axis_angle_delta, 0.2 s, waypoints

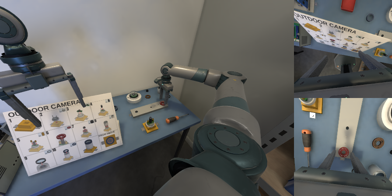R 474 -595 57, 0 0 -100, 94 -34 0, 61. L 522 -20 289, 0 0 -100, 0 -100 0, 128. Base. Camera 117 -64 550, 57 -56 -60, -70 -72 0

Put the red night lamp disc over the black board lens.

right position: 0.2 -0.3 -0.5; rotation: -0.74 -0.21 -0.64 0.3; gripper: 6.1
left position: 0.0 0.0 0.0; rotation: -0.79 -0.61 0.01 0.1
base: 0.0 0.0 0.0
